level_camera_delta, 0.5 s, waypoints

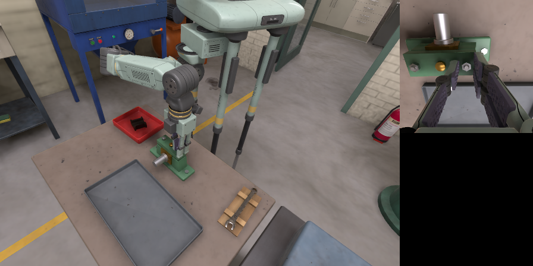R -25 511 463, 0 100 0, 71 0 -71, 22. Base. Camera 620, 6 69 73, 100 -8 0

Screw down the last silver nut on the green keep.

R500500500500498500488 B500500500
